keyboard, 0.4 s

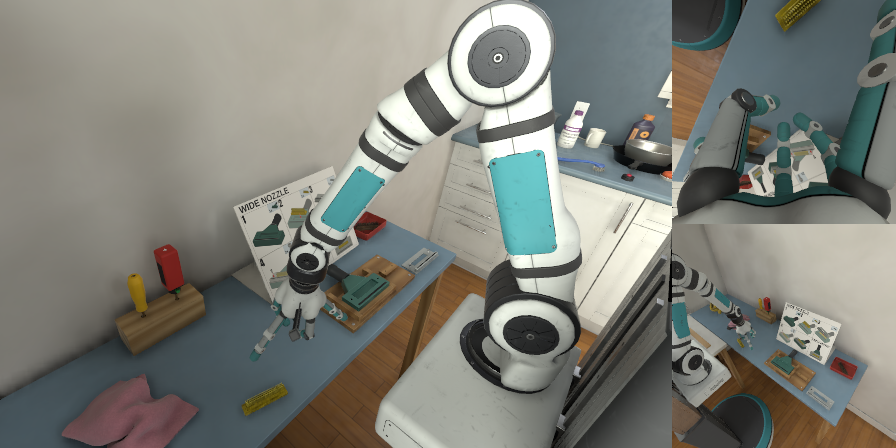R -43 626 558, -12 98 15, -54 -19 82, 26, tips 0 -21 147, 112 -37 129, 12 16 147, -13 17 147, -109 -35 133. Base. Camera 753, 4 53 85, 100 -8 0

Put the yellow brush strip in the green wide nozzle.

> a40 f13 s80 i1 e1 l1 x1
